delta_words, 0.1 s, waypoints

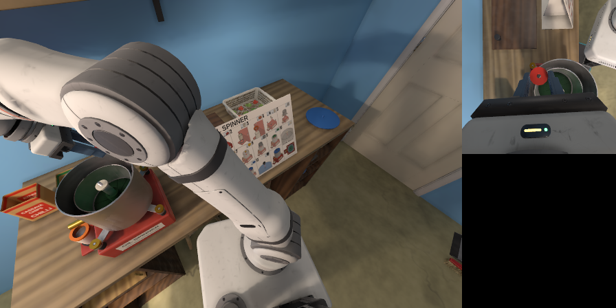R -365 354 289, 38 88 30, 61 0 -79, 36. Base. Camera 689, 0 80 60, 100 0 0

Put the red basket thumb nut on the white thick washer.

R left 22 up 13 near 65 cw 4 close 6 B500500500
